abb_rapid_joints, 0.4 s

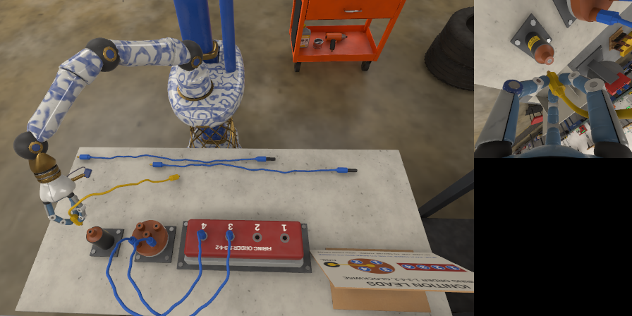R joints 48 54 30 56 -1 53 -50, 683 -298 208, 48 16 -86, 82 26 51, 17, tips 0 -15 145, 18 9 145, -12 8 145. Torso joints 548. Base. Camera 960 234 1014, -52 -4 -85, -2 100 -3
MoveAbsJ [47.8,54.5,30.5,56.4,-1.2,53.3,-50.2], vmax, fine, tool0;
g_MoveTo 16.9;
Set_thumb [0.0,-14.7,145.0];
Set_index [18.0,8.6,145.3];
Set_middle [-12.4,7.7,144.7];
Set_torso [548.2];
Set_base [0.0,0.0,0.0];

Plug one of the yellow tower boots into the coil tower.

MoveAbsJ [43.2,55.6,27.0,54.7,-1.7,52.4,-41.1], vmax, fine, tool0;
g_MoveTo 1.7;
Set_thumb [0.0,-3.5,139.1];
Set_index [-0.3,0.0,136.0];
Set_middle [2.7,-2.1,135.7];
